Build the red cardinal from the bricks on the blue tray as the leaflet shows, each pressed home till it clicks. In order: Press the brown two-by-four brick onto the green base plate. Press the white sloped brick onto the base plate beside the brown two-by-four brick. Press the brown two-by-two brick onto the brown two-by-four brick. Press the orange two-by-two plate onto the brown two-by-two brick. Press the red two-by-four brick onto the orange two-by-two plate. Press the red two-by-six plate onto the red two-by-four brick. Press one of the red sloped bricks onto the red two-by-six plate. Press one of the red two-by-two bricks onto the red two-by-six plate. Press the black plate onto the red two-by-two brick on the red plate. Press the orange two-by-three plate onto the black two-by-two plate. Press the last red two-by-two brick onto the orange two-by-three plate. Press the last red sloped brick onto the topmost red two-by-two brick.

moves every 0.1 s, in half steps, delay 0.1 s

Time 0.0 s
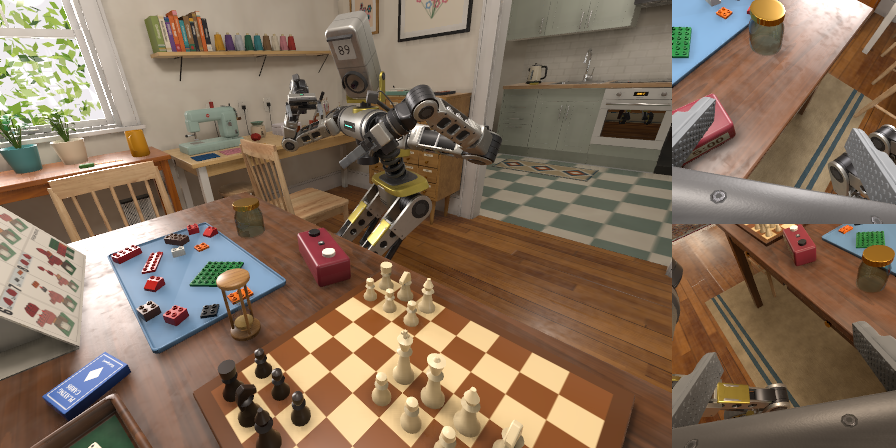C526 R466539566519549415403497476110e437574644 L503554452425561527538505593110e597556471

hold
R500496500 L500496500
R500484500e500484500 L500484500e500484500
R500470500e500470500 L500470500e500468500
R500458500e499458498 L500458500e499460498
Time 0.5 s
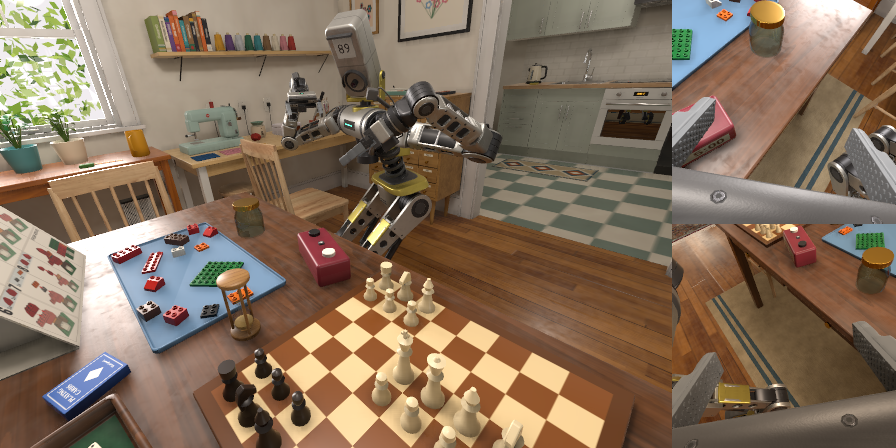C526 R466537566519549415403497476110e437573644 L503552452425561527538505593110e597555471

R500450500e496450497 L500450500e498458496
R500454500e497452499 L500454500e499458498
R500460500e500460500 L500460500e500462500
R500462500e502462499 L500462500e501462502
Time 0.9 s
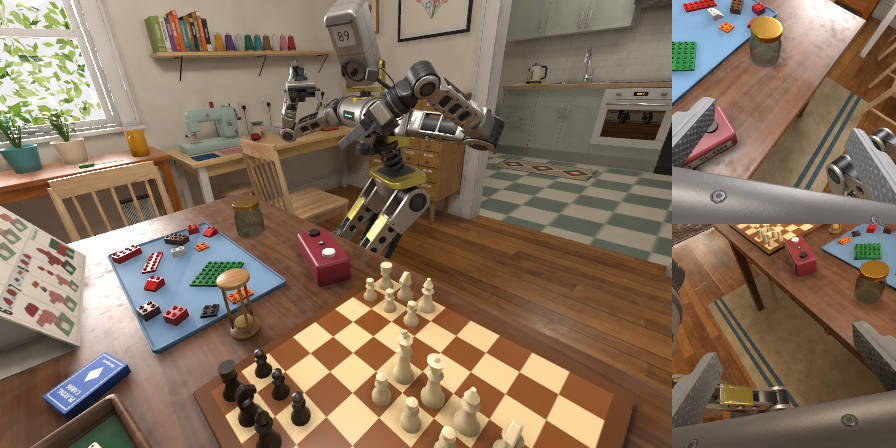C526 R466527566519549415403497476110e436563644 L503542452426561527538505593110e596546470

R500460500e500460500 L500460500e501458502
R500462500e500460500 L500460500e500460500
R500464500e500464500 L500464500e500462500
R500464500e500464500 L500466500e500464500
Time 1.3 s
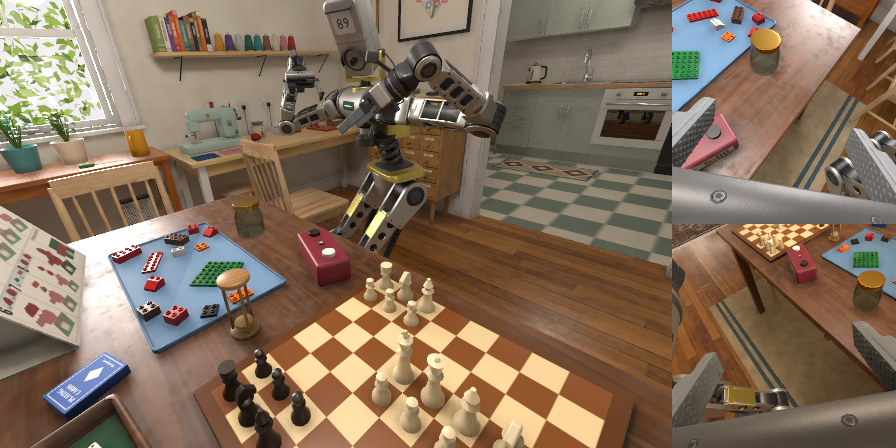C526 R466518566519549415403497476110e436554644 L503533452425561527538505593110e596537470

R500466500e500466500 L500466500e500466500
R500466500e500466500 L500466500e500466500
R500472500e504472503 L500472500e502468504
R500486500e506486504 L500486500e503476505
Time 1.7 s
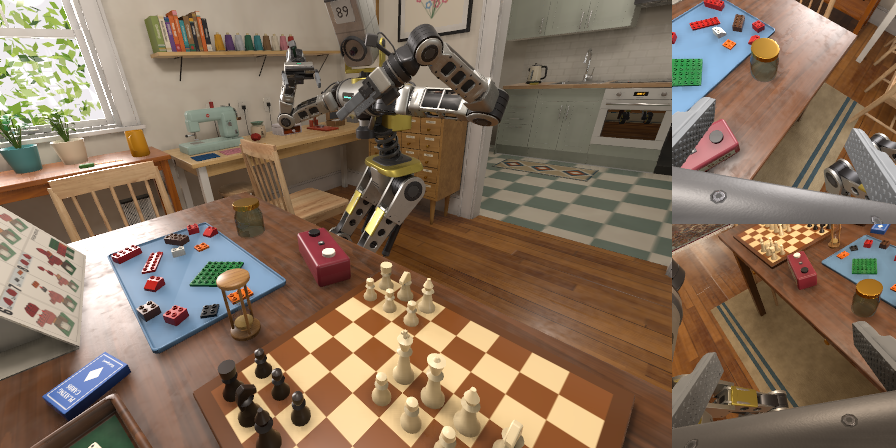C526 R466510566519549415403497476110e436546644 L503525452425561527538505593110e596529470

hold
hold
hold
hold
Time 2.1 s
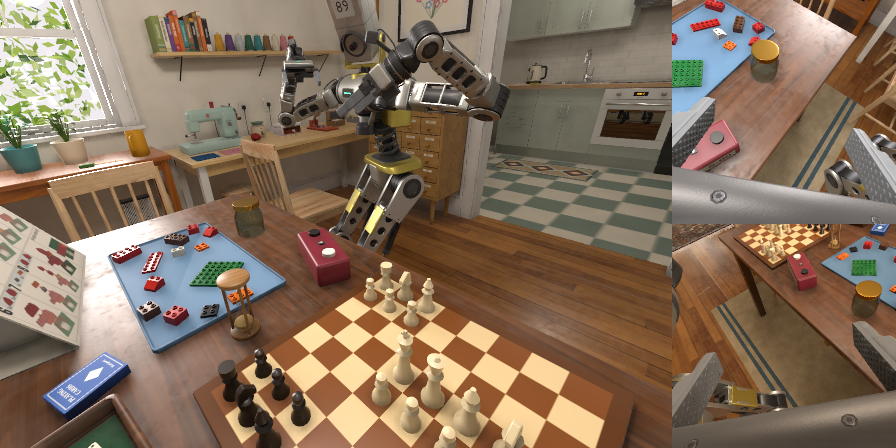C526 R466509566519549415403496476110e437545644 L503525452425561527538505593110e597526471

hold
B500500503
B500500510
B500500520
L502500499 B500500530
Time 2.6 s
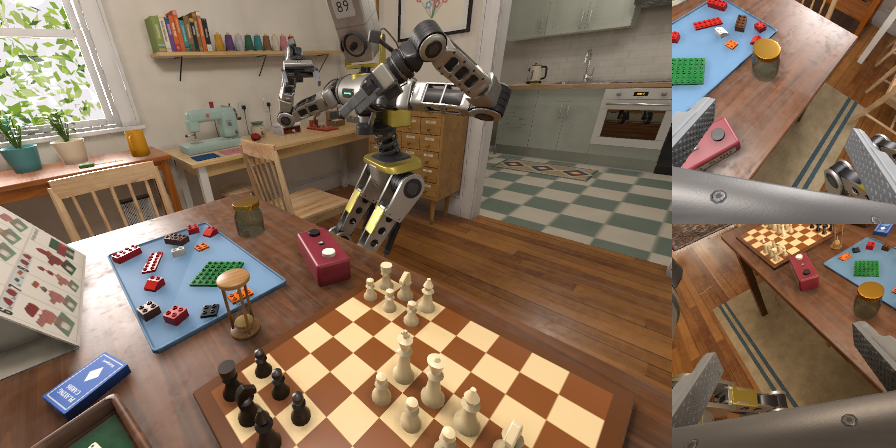C526 R467509565521549415403497474110e436544643 L505524451425561526536505593110e598526472

B500500539
B500500547
L502500499 B500500555
R501498497 B500500562
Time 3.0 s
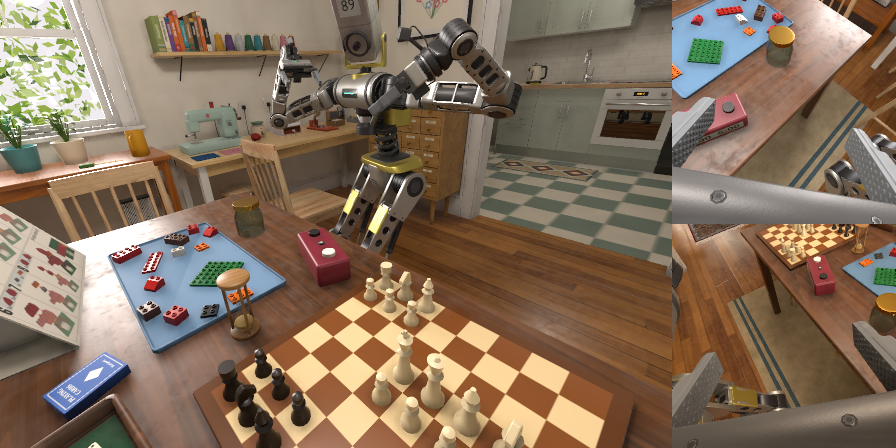C526 R468509556531549419407497462110e429544631 L522524449422561516524505597110e610526480

B500500567
B500500572
L501498502 B500500576
B500500578
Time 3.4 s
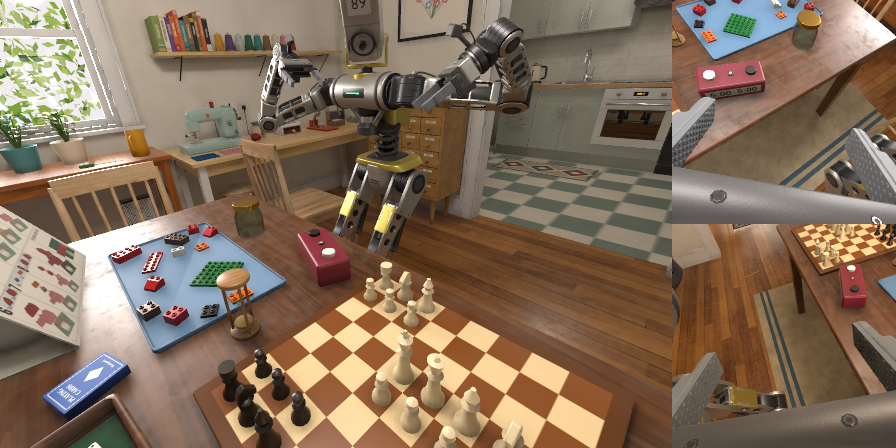C526 R474509542548549427418497444110e420544609 L549524449421561499502505600110e627526497

L500500500 B500500579
B500500580
B500500579
B500500576
